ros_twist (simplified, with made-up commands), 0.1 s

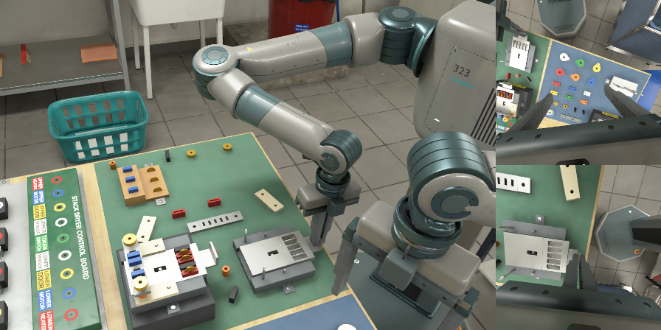R 432 -145 36, 1 0 -100, -89 45 -1, 6. L 682 92 294, 0 0 -100, 0 100 0, 128. Base. Camera 1069 154 845, -58 -48 -66, -67 74 5

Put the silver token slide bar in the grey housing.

right_twist: {linear: {x: 0.000, y: 0.002, z: -0.015}, angular: {x: 0.00, y: 0.00, z: 0.00}}
right_gripper: {position: 0.000}
left_twist: {linear: {x: 0.001, y: 0.003, z: -0.001}, angular: {x: 0.00, y: 0.00, z: 0.00}}
left_gripper: {position: 0.128}
cmd_vel: {linear: {x: 0.000, y: 0.000}, angular: {z: 0.00}}
